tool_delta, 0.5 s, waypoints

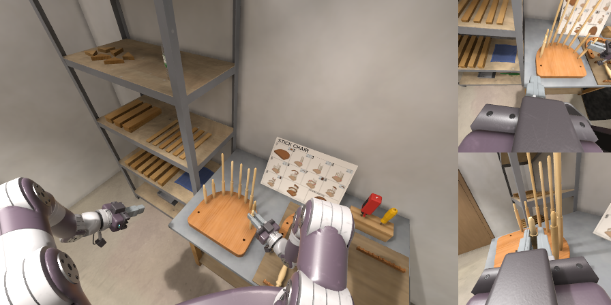R 102 836 475, -61 -1 79, 79 0 61, 15. L -341 700 423, 53 57 63, 75 3 -66, 0. Base. Camera 1774, 0 69 73, 100 0 0

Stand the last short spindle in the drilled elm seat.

R490499500500500500485 L500500500500500500501 B500500500
